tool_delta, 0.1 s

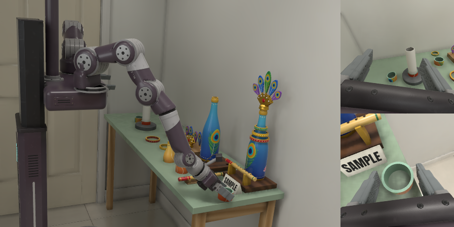R 261 628 1277, 77 62 16, 20 1 -98, 73. L -315 379 2061, 89 7 45, 40 38 -84, 94. Base. Camera 1356, 2 25 97, 100 -7 0

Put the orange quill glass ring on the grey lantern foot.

R500500501500500500460 L500500500 B500500500
